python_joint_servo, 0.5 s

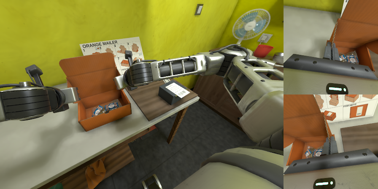R joints 88 46 -93 124 33 -72 79, 517 -126 168, 80 10 -59, 15 -99 2, 2. L joints 104 37 -111 122 37 -70 94, 515 98 169, 80 -8 -59, -12 -99 -2, 2. Torso joints 346. Base. Head -26 42. Camera 115 -36 445, 67 -32 -67, -43 -90 0
right.servo_j([1.531, 0.809, -1.625, 2.160, 0.582, -1.262, 1.375])
right.gripper.move(0.002)
left.servo_j([1.820, 0.649, -1.939, 2.135, 0.638, -1.218, 1.648])
left.gripper.move(0.002)
torso.move(0.346)
base.move(0.000, 0.000, 0.000)
head.move(-0.448, 0.733)

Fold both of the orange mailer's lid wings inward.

right.servo_j([1.377, 0.734, -1.768, 2.249, 0.033, -1.479, 1.693])
right.gripper.move(0.000)
left.servo_j([1.676, 0.520, -2.065, 2.209, 0.190, -1.544, 1.984])
left.gripper.move(0.000)
